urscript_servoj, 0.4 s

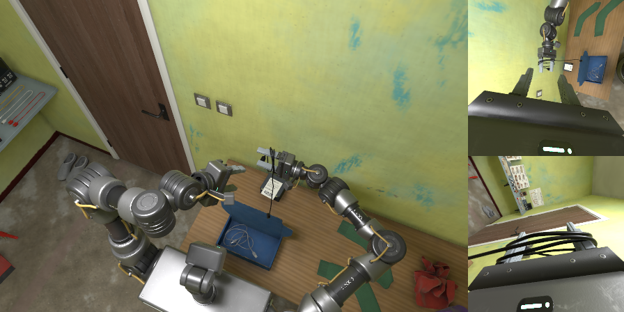R joints 102 35 -96 101 5 24 -170, 549 23 727, 0 100 -1, 0 1 100, 79. L joints 170 13 -81 91 -84 37 -101, 323 10 967, 67 -34 -66, -65 17 -74, 50. Torso joints 935. Base. Camera -61 -196 1793, 46 25 -85, 41 -91 -5
servoj([1.7760, 0.6139, -1.6787, 1.7608, 0.0888, 0.4213, -2.9598]) # right
rq_move(71) # right
servoj([2.9606, 0.2336, -1.4092, 1.5893, -1.4577, 0.6387, -1.7632]) # left
rq_move(139) # left
set_torso([0.935])
set_base([0.000, 0.000, 0.0000])

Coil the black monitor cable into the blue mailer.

rq_move(70) # right
set_base([0.000, 0.000, -0.0001])
